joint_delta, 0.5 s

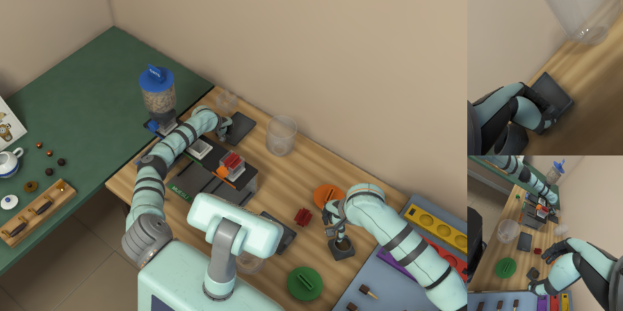R joints 119 79 -59 124 151 -100 56, 364 -132 402, -14 -18 -97, 58 78 -23, 46, tips 13 10 104, 18 69 105, 3 69 105. L joints 60 53 -38 48 83 -53 12, 690 434 27, 0 0 -100, -100 3 0, 7, tips 13 -28 104, 17 -48 105, 4 -48 105. Torso joints 167. Base. Camera -240 -276 1478, 48 35 -80, 58 -81 -1

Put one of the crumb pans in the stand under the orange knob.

R504501501499503498501500t500500500i500500500m500499500 L522579482621528422609493t502485494i500511496m500506498 T499 B500500500
